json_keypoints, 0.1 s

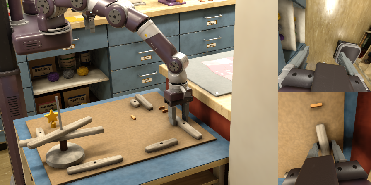R 396 -601 25, 0 -1 -100, 100 4 0, 44. L 398 503 130, 0 0 -100, 0 -100 0, 94. Base. Camera -249 -1812 737, 35 85 -40, 92 -40 -5
{"right": {"points": [396.6, -599.7, 144.8, 364.4, -602.7, 24.9, 428.4, -599.9, 24.7]}, "left": {"points": [398.4, 502.7, 249.6, 398.2, 445.6, 129.7, 398.2, 559.6, 129.6]}, "base": [0.0, 0.0, 0.000]}

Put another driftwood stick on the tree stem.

{"right": {"points": [396.5, -599.6, 144.9, 384.3, -601.7, 24.9, 408.4, -600.7, 24.8]}, "left": {"points": [398.4, 502.5, 249.7, 398.3, 445.4, 129.8, 398.3, 559.4, 129.6]}, "base": [-0.1, 0.0, 0.000]}
